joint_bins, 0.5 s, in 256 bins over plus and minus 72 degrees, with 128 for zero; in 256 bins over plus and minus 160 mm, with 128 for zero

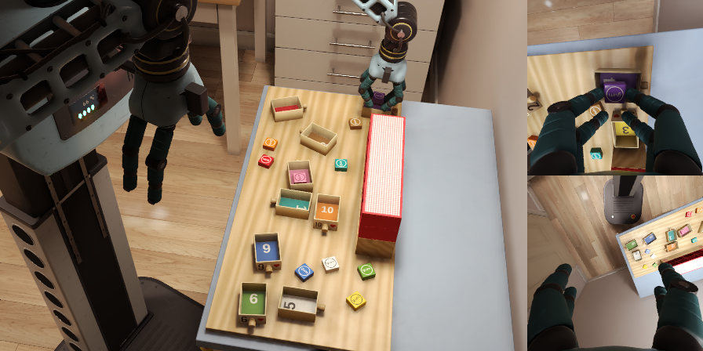R joints 131 38 -92 113 129 -98 -13, 336 -92 1312, 0 0 -100, 0 100 0, 112, tips 19 -66 131, 19 66 131, -19 66 131, -19 -66 131. L joints 71 78 -115 60 -69 55 -6, 338 615 873, -9 -3 -100, 95 30 -9, 25, tips 19 20 131, 19 -21 131, -19 -17 131, -19 17 131. Torso joints 831. Base. Camera 718 -492 1873, -36 56 -74, 85 53 -1

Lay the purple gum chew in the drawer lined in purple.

128 128 128 128 128 128 128 255 128 128 128 128 128 128 128 128 128 128 128 128 122 123 128 121 134 125 124 24 128 128 128 128 128 128 128 128 128 128 128 128 128 128 128 128
